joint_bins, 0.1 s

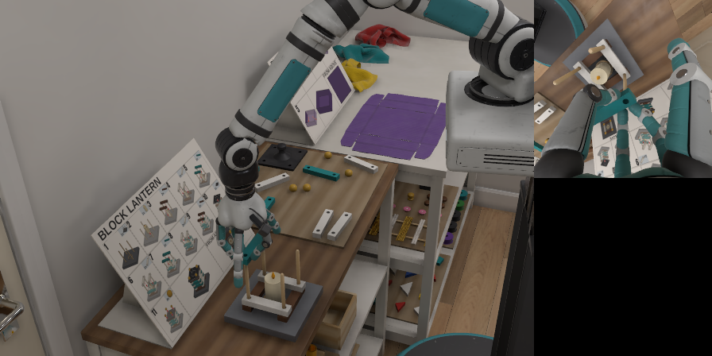R joints -32 52 89 0 39 44, 561 311 174, 0 0 -100, 98 -21 0, 20, tips 0 -20 147, 93 -30 143, 10 14 147, -11 14 146, -93 -31 143. Torso joints 865. Base. Camera 230 1394 1074, 21 -82 -54, -98 -22 -5

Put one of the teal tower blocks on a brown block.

128 130 127 128 127 128 9 128 128 128 128 128 128 128 128 128 128 128 128 128 128 128 128 128 128 128
